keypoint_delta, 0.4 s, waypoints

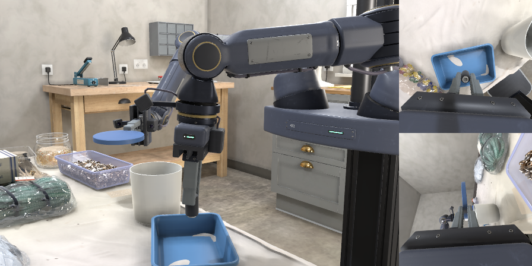R -180 169 987, -17 4 -98, 1 100 4, 9. L -14 210 621, -8 100 1, 17 0 99, 21. Camera 1042, 0 17 99, 100 0 0

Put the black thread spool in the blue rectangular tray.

R500500500500509501500491500 L500517499498500489501500510
